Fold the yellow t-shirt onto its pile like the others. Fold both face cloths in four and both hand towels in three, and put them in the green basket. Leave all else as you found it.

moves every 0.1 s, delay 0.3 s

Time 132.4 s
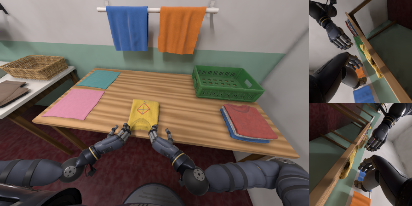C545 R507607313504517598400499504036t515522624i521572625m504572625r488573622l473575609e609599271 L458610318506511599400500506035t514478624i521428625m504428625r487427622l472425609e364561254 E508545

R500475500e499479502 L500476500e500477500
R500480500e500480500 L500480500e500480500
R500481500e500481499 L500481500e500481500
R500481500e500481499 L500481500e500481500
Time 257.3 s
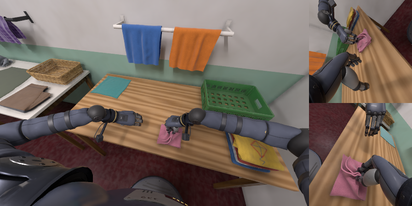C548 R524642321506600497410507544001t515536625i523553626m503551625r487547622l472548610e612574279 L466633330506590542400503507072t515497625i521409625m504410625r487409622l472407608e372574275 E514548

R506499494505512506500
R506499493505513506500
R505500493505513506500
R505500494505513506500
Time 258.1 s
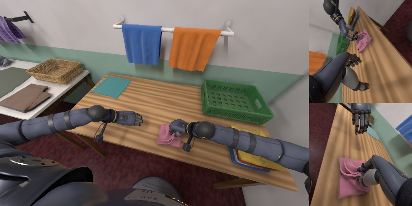C548 R527641317492599509429488570001t514536625i523553626m503551626r487547622l472548610e621585262 L466633330506590542400503507072t515497625i521409625m504410625r487409622l472407608e372574275 E514548

R504502493508512505500m501494497
R503503493509512505500
R504504493509512504500e496520473
R504504493509512504500e494518474
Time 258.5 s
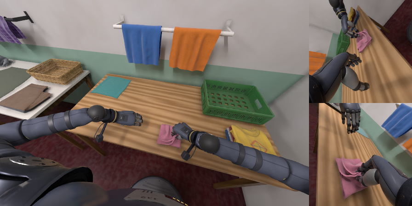C548 R529642315487597521445475580001t513537625i523553626m503552626r487547622l472548610e622594250 L466633330506590542400503507072t515497625i521409625m504410625r487409622l472407608e372574275 E514548

R504504494509512504500e492519473
R503504494510512504500e489520473
R502505493510512504500
R502505493510512503500
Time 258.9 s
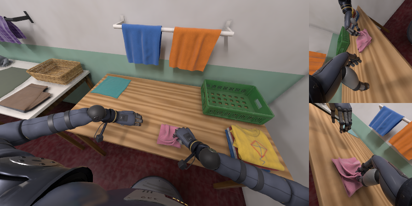C548 R531643312485592536463461584001t513537625i523553626m503552626r487547622l472548610e619603238 L466633330506590542400503507072t515497625i521409625m504410625r487409622l472407608e372574275 E514548

R502505494510512501500
R502506494510512501500
R501505494510511501500
R501504495508508501500
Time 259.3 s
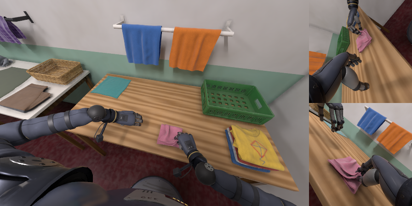C548 R532645310488585551481447583001t513537625i523553626m503553626r487547622l472548610e613611226 L466633330506590542400503507072t515497625i521409625m504410625r487409622l472407608e372574275 E514548

R500503497505506501500
hold
R500500500501501500500
hold
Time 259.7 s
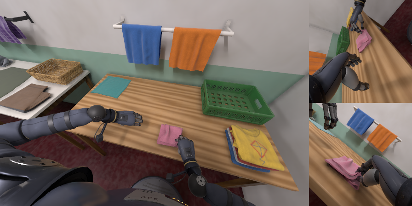C548 R533646308495578563494437577001t512537624i523553626m503553627r487547622l472548610e607616220 L466633330506590542400503507072t515497625i521409625m504410625r487409622l472407608e372574275 E514548

hold
R500500499l500501500
R500500498t504511497i497494498m501498498r499506501l499505500
Rt503497499i499507500m501509499r499517502l498516501
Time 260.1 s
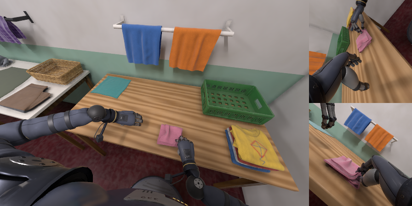C548 R533646308496577564496436576001t512537624i523553626m503553627r487547622l472548610e607617219 L466633330506590542400503507072t515497625i521409625m504410625r487409622l472407608e372574275 E514548

R500499499t503487500i498515499m501516500r499519500l500522500
Rt503485500i499517499m500514499r501513499l501516500
R500500500i499513498m500509499r501508499l501507499
Rt500496500i500504499r501505499l501503499
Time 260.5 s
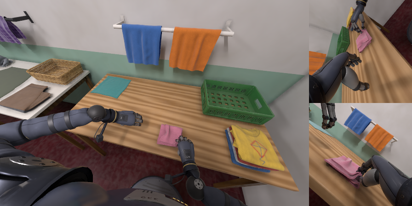C548 R533646308496577564495436576011t514534624i522559626m504561626r486562623l470563610e607617219 L466633330506590542400503507072t515497625i521409625m504410625r487409622l472407608e372574275 E514548

Rm500501500
R500500499t500498500i500500501m500501500r500503500l501503500 L501500499
R500499491501500500500 L507500499499501500500
R501499482503500500500t500495500i500504500m500504500r500504500l500504500 L514500499497501500500
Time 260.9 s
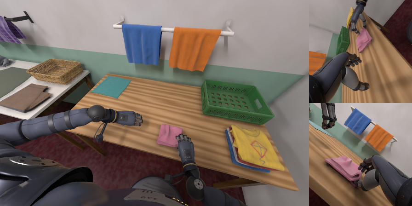C548 R533646308496577564495436576031t515524624i521570625m504570625r488570621l472571609e607617219 L466633330506590542400503507072t515497625i521409625m504410625r487409622l472407608e372574275 E514548

R503499476505501500500i500503500 L523501498495501501500
R505499473507503500500t500496500i500504500m500504500r500504500l500504500e504494482 L531501498493502501500
R508500474508504500500t500496500i500504500m500504500r500504500l500505500 L535501498492503501500
R510500478508505500500i500504500m500504500r500504500 L536502497491502501500
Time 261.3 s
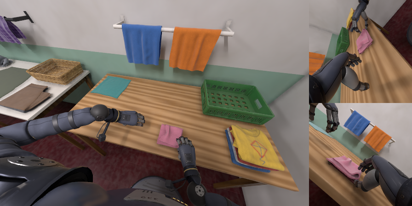C548 R534646301497574567496433574038t515520624i521573625m504573625r488574621l472575609e608615213 L472633329506592538400503508072t515497625i521409625m504410625r487409622l472407608e376581279 E514548

R512500480508505500500t500495500i500505500m500505500r500505500l500505500 L536502497491502501500
R512500481508505500500 L536502497492502501500
R512501482507505499500t500494500i500505500m500505500r500505500l500504500 L536503496492502501500
R513502483507505499500t500497500m500503500r500503500l500503500 L536504496493502501500
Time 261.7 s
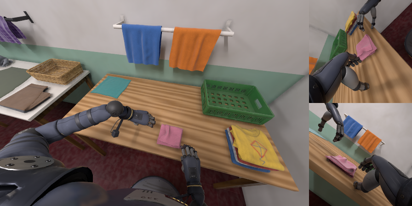C548 R538645291501565576501424565048t515516624i521578625m504579625r487579621l472581609e609612206 L488634328506597525401503512072t515497625i521409625m504410625r487409622l472407608e390596289 E514548

R515504482506504499500t500496500i500504500m500504500r500504500 L538505496494502501500
R515506481505504499500t500497500i500503500m500503500r500503500l500503500 L539506496494501501500
R515509481505504500500t500496500i500504500m500504500r500504500l500504500 L538507496495501501500
R514511484506504499500t500497500r500503500 L535509496495501501500
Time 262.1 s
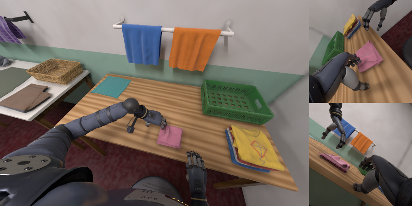C548 R545646283507557582504417556058t515511624i521583625m504583625r487584621l472585609e610610202 L505636326505599514401503514072t515497625i521409625m504410625r487409622l472407608e407604298 E514548

R511512489505504499500t500497500i500503500m500503500r500503500l501502500 L529514496496501501500
R507512494504504499500 L521518497496501501500
R503510498503503499500m500501500l500501500 L512517499
R501506500 L506515499499500500500
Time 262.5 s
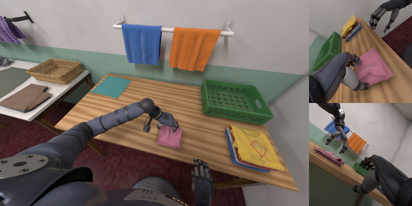C548 R551650276513550586507413549066t515507624i521587626m504587625r487588622l472590609e610610199 L520641324503600506401502516072t515497625i521409625m504410625r487409622l472407608e422608302 E514548

R500503500 L502509499
hold
hold
L503499500t500497500i500504500m500504500r500504500l500504501
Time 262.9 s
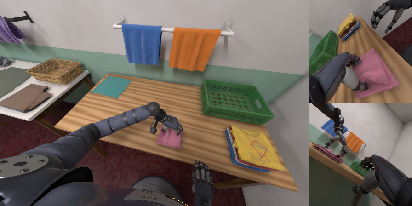C548 R552653276515547587508412546068t515506624i521588626m504588625r487589621l472590609e608611199 L524647324502600503401501516072t515497625i521409625m504410625r487409622l472407608e426610302 E514548

L506498499t500496500i500505500m500505500r500505500
L505501499t500496500i500505500m500505500r500505500l500506501
L502505500t500496500i500505500m500505500r500505500l500505500
L500506500t500496500i500505500m500504500r500504500l500504500
L499506500t500498500i500501500m500501500r500503500
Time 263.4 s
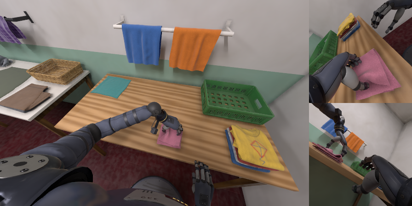C548 R552653276515547587508412546068t515506624i521588626m504588625r487589621l472590609e608611199 L525647323502600503401501516065t515494625i521413625m504414625r487413622l473411609e428611302 E514548

L498504500t500492500i500504500m500502500r500505500l500504500
L497502500t501490500i500506500m500503500r500505500l500504500
L496501501t501494500i500503500m500501500r500501500l500501501
L495501501t500503500i500498500m500498500r500496500l500495501
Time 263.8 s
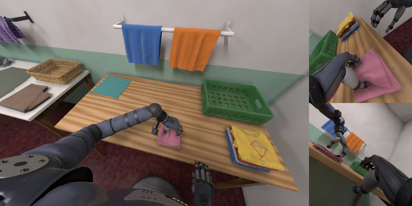C548 R552653276515547587508412547068t515506624i521588626m504588625r487589621l472590609e608611199 L525649324502600504401502516058t515490625i521417625m504417625r487418622l473416609e427611301 E514548

L496501501t500513500i500490500m500491500r500488500l500491499
L496501500t500514500i500490500m500491500
Lt500512499i500491499m500492500l500496499
Lt500508499i500494499m500495500
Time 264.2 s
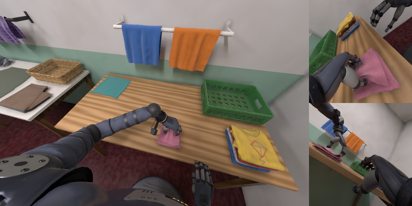C548 R552653276515547587508412547068t515506624i521588626m504588625r487589621l472590609e608611199 L524649324502600504401502516053t515486625i521417626m504417625r487418622l472415610e426611301 E514548

Lt500506499
Lt500501500l500498499
Lt500497500
L500500501t500496501i500502501r500503500l500501500
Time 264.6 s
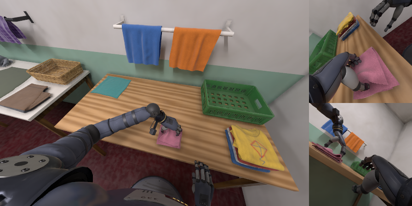C548 R552653276515547587508412547068t515506624i521588626m504588625r487589621l472590609e608611199 L523649324502600504401502516076t515500624i521408625m504408625r487409622l472409609e426611301 E514548

L500497502t500492501i500506501m500502500r500506500l500504501
L501494505t500490501i500507501m500503501l500505501
L502496509i500506500m500503500
L502499511i500504500m500503500r500502500l500502500
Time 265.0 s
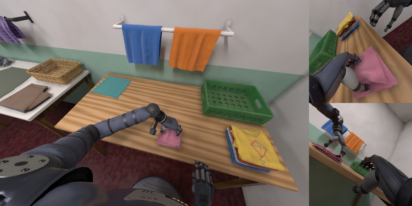C548 R552653276515547587508412546068t515506624i521588626m504588625r487589621l472590609e608611199 L523649324502600503401502516075t515498624i521408625m504407625r487410622l472409608e426611301 E514548

L501503509t500507500i500496500m500499500r500494500l500494499
L501507505t500508499
hold
L500502500i500497499
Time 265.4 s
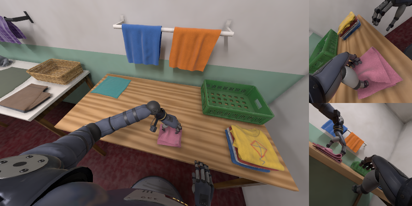C548 R552653276515547587508412547068t515506624i521588626m504588625r487589621l472590609e608611199 L524648328502600503401501516061t515489625i521415626m504411625r487415622l472413609e427610303 E514548

Li500496499
Lt500501500
Lm500499500
Lt500501500i500497500
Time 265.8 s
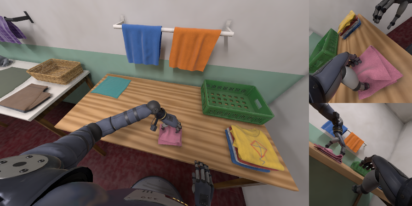C548 R552653276515547587508412546068t515506624i521588626m504588625r487589621l472590609e608611199 L524649329502600504401502516071t515497624i521411625m504410625r487409622l472407608e427610303 E514548

L500502500
hold
L502501500
L508501498i499499500
L516502495
L524502491
R501500500 L531501488
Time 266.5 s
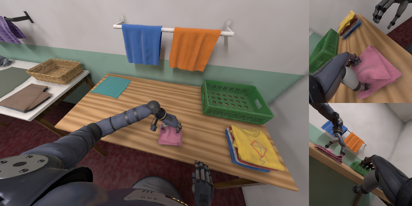C548 R552653276515547587508412546068t515506624i521588626m504588625r487589621l472590609e608611199 L525650329503600504401502516073t515497624i521408625m504409625r487409622l472407608e429610303 E514548

L533502486
L532502484i501499500
L529501483500501500500r501500500
L527501482
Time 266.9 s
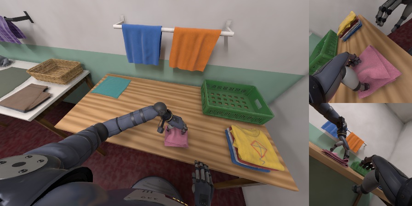C548 R552653276515547587508412547068t515506624i521588626m504588625r487589621l472590609e608611199 L536650325502600503401502516073t515497624i520409625m504409625r487409622l472407608e439612304 E514548

L524502482
L522502481t500500501
L518502480
L514502480
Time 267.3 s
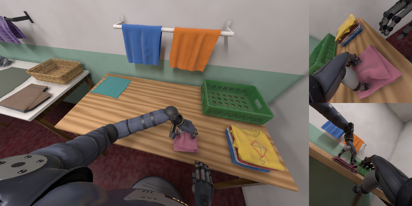C548 R552653276515547587508412547068t515506624i521588626m504588625r487589621l472590609e608611199 L548650318503600503401502517073t515497624i521409625m504409625r488409622l472407608e449613303 E514548

L510502480
L507502480r499500500
L503503479t500500499
L499503479500501501500
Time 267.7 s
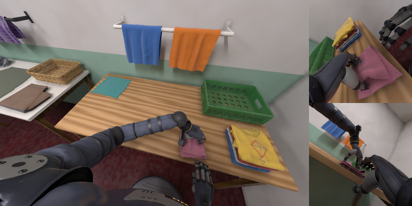C548 R552653276515547587508412547068t515506624i521588626m504588625r487589621l472590609e608611199 L556650310503600504401502517073t515497625i521409625m504409625r488409622l472407608e455615300 E514548

L497502479
L496503479i501500500
L497503483t501501500
L497503488
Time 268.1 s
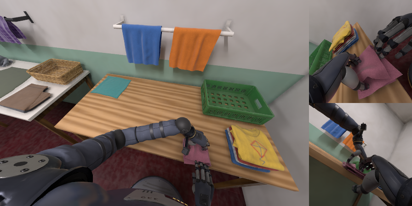C548 R552653276515547587508412547068t515506624i521588626m504588625r487589621l472590609e608611199 L557650301503600504402502517073t514497624i521408625m504409625r487409622l472407608e455617297 E514548

L498503493499501501500i500501500
Lm501501500
Lr501500500
hold
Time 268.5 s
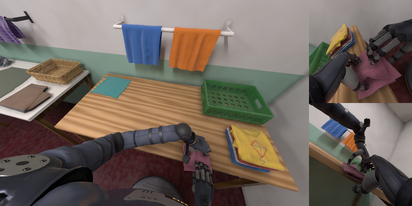C548 R552653276515547587508412546068t515506624i521588626m504588625r487589621l472590609e608611199 L556650295503600504402502517073t515497624i521409625m504409625r487409622l472407608e454619295 E514548

Li501501501m500500501
L498502497500502501500
L498503494500503501500
L498503492500504501500
L498503492500505501500t501500500
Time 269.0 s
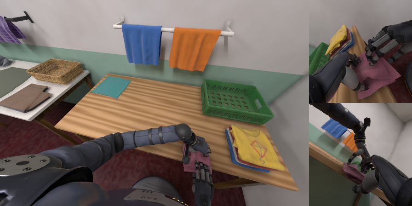C548 R552653276515547587508412547068t515506624i521588626m504588625r487589621l472590609e608611199 L556650294503600503402503519073t515497624i521409626m504409626r488409622l472407608e454619295 E514548

L497503493500504501500i501500500r499500500
L498503494500503501500
Li501500499
hold
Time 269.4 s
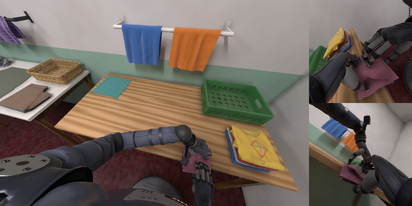C548 R552653276515547587508412547068t515506624i521588626m504588625r487589621l472590609e608611199 L556650292504600504403503524073t515497624i521409626m504409626r488409622l472407608e454619296 E514548

L499503499499501501500
Lm501500499
hold
Lr500499500
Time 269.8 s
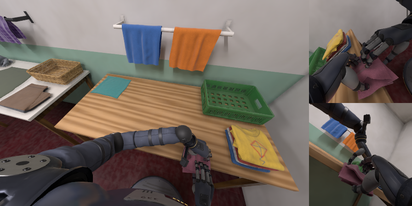C548 R552653276515547587508412547068t515506624i521588626m504588625r487589621l472590609e608611199 L556650291504600503403503526073t515497624i521409625m504409626r487409622l472407608e454618295 E514548

Rt500505500i500496500m500496500r500496500l500496500
Rt500506500m500495500r500495500l500495500 Li500501501m500500501
R500501500t500509500i500492500m500492500r500491500l500492500
R500502501t500512500i500488500m500488500r500488500l500489500
R500501502t500511500i500488500m500488500r500488500 Lr501500500
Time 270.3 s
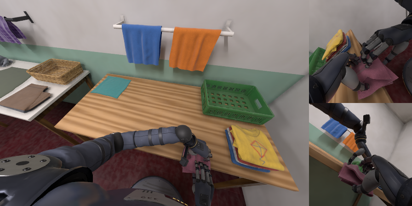C548 R552653276515547587508412547061t515509624i521585626m504585625r487585621l472586609e608611199 L556650291504600503404503526073t515497624i521409625m504409625r487409622l472407608e454618296 E514548

R501501503t500510500i500488500m500488500r500488500l500488500
R501501504t500509500i500487500m500488500r500488500l500488500
R501501504t500509500i500488500m500489500r500489500l500488500 Lt500500501
R500500503t500510500i500493500m500495500r500495500l500495500
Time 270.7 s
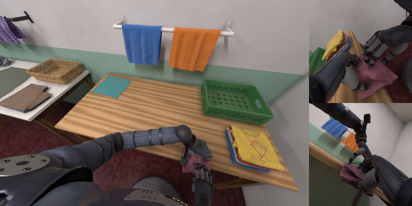C548 R552653276515547587508412546034t515522624i521571626m504571625r487571622l472574609e608612199 L556650291504600503404503526072t515497624i521410626m504409625r488409622l472407608e454618296 E514548

Rt500504500i500496500m500496500r500496500l500497500 Lr499500500
Rt500504500r500498500
Rt500504499i500494499m500497499r500492500l500493500
Rt501509497i499492497m500496498l500493500 Li500500499
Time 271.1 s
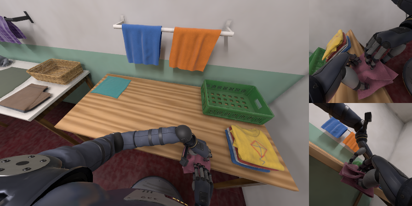C548 R552654278515547587508412546016t515531625i521562626m504563626r487562622l472563609e608612200 L556650291504600503404503526072t515497625i521410626m504410625r488409622l472407608e454618296 E514548

Rt501514496i499489497m500494498r500493499l501494500 Lt501501499m501499500
hold
hold
Rt501511497l500499500
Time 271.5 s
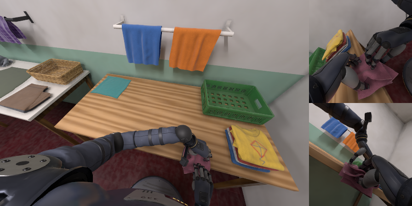C548 R552653278515547587508412546010t515535624i521558625m504560625r487556623l472556609e608612200 L556650291504600503404503526072t515497625i521409625m504409625r487409622l472407608e454618296 E514548

Ri500491497m501496499r501496499l500499500 Li500500501
hold
Rm500495498l500499500
Rt500511496i499490497r500496499l500499500 Lt499500500
R500502500500500500500i499491497
R500503497502500500500t500508497i499494498m501497499r500499499l500502500 Lm500499501
R499504493504500500500t500501500i500500499m501501500r501505499l500506500
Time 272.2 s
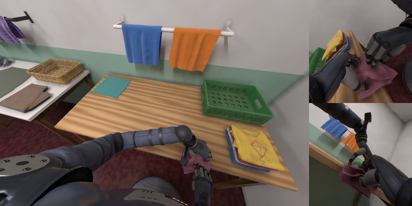C548 R552653278515547587508412546007t516536624i521558626m504559625r487555623l473554609e608612200 L556650291504600503404503526073t515497624i521410626m504409625r487409622l472407608e454618296 E514548

R499506492506499500500t499488500i500512499m500511500r501514500l499514500
R498507493507499499500t499496501i500504500m500503500r501507499l500506500
R498506494509500499500t499488500i500510499m500509499r501511499l500509500 Lm500499500
R499506496509500499500t500496500i500503500m500503500r500504499l500507500
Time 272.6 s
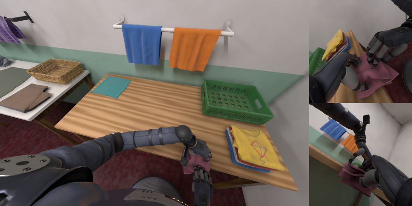C548 R552654276515541590507409541015t515533624i521562626m504563626r487561622l472560609e606613200 L556650291504600503404503526072t515497624i521410626m504409626r487409622l472407608e454618296 E514548

R500506498509500498500t500489500i500511500m500511500r500511500l499514500
R500506500509500498500t500498500i500502500m500502500r500502500l500506500
R500506502509500499500t500491500i500509500m500508500r500509500l501510500 Lt501500500
R500505503508500499500t500498500i500502500m500502500r500502500l501503500
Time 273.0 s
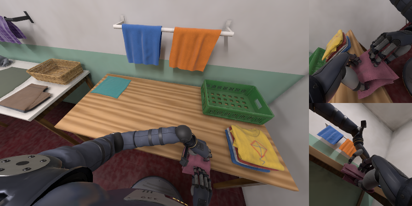C548 R551657274515528595505404528033t515523624i521571625m504571625r488571622l472572610e602617201 L556650291504600503404503526073t515497624i521409626m504409626r487409622l472407608e454618296 E514548

R501504503506500499500t500490500i500510500m500510500r500510500l500510500
R501502503504500499500t500484500i500516500m500516500r500516500l500512499 Lm500500499
Rt501483500i500517500m500517500r500517500l500513498 Lt500501500i500500499
Rl501507498 Lr500500499
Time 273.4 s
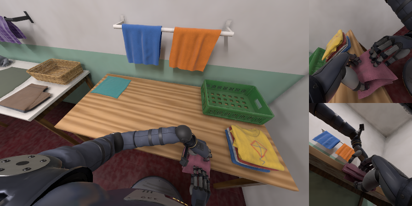C548 R552658275515516597503401516047t514516625i521578626m504578625r488578622l472581610e597620203 L556650291504600503404503526073t515497624i521409626m504409626r487409622l472407608e454618296 E514548

R500501500500500500500l500505498
hold
Li500500501m500499501r500500501
Lt500500501
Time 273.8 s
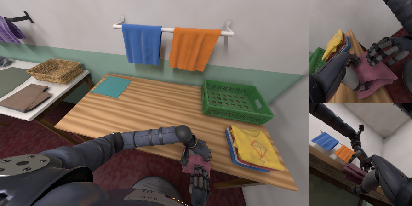C548 R552659275516514598503401514080t515499625i521595626m504595625r488595622l473594607e596621204 L556650291504600503404503526073t515497624i521409625m504409624r487409621l472407608e454618296 E514548

L499502502
L499503504m500500501
L500503506t499500500
L500503507
L500503506t499501499
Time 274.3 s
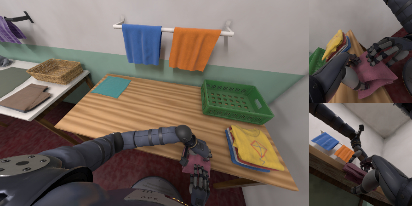C548 R552659275516514598503401514081t515499625i521595626m504595625r488595622l472596606e596621204 L556650291504600503404503527073t516497625i521409625m504409625r487409622l472407608e454618296 E514548

hold
L499503502
Li500501500
hold
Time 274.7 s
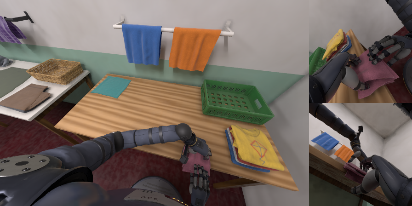C548 R552659275516514598503401514081t515499625i521595626m504595625r488595622l472596606e596621204 L556650293504600502404503527073t515497624i521409626m504409626r487409622l472407608e454618297 E514548

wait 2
Lm499500500
Rr500499500l500499501 Lt499500500r500500499
R501500503t500504500i500498500m500499500
R501499505t500501500m500498500
R501499506t500504500r500499500 Lm500500499
R501500506t499499500 Lr500500501
R501500506t499500500r500497500l500498501
R501499506t500504500i500497500m500498500r500498500
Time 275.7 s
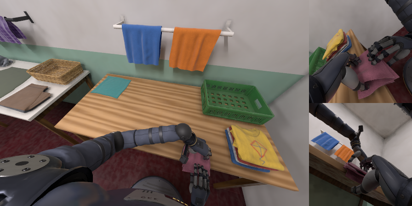C548 R552658277516514598503401514077t516501625i521593626m504594625r488594622l472595607e597621205 L556650293504600502404503527073t515497624i521409625m504409625r487409621l472407608e454618297 E514548

R501498506t500499500i500501500m500500499
R501499506t500505500i500498500m500498500 Lm499501501
R501499506t500499500i500499500m500499500 Li500502500
R501499506i500499500
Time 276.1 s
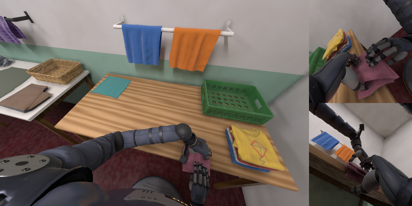C548 R552658279516514598503401514074t515503625i521592626m504592625r488592622l472593608e597621206 L556650293504600502404503527073t515497624i521409625m504409624r487409622l472407608e454618297 E514548

R501498505t500499500r500497500l500498501 Lt499501500
R501497504t500505500i500498500m500498500
R501497504t500501500m500497500l500497501
R500497502t500503500i500496500m500495500r500497500l500497501
